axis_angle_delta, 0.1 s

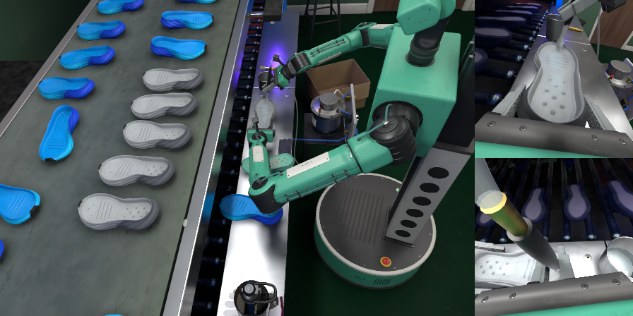R 633 -203 808, 72 29 -63, 39 -92 2, 15. L 592 -45 722, 23 -89 -40, -97 -25 -1, 93. Base. Camera 151 981 1920, 32 -53 -78, -92 -38 -11

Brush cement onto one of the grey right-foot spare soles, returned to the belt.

right position: -4.5 4.3 -0.4; rotation: -0.76 0.65 -0.05 0.6; gripper: 0.0
left position: 0.0 0.0 0.0; gripper: 9.2
base: 0.0 0.0 0.0
